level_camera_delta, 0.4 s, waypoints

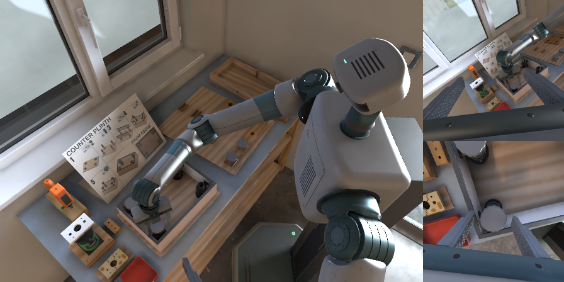R -202 1084 448, 0 100 0, 89 0 45, 78. L -117 659 164, -41 41 82, 91 21 35, 128. Base. Camera 1205, 0 78 62, 100 0 0

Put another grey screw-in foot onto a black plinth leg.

R506465531500492500500 L500500500500500500500
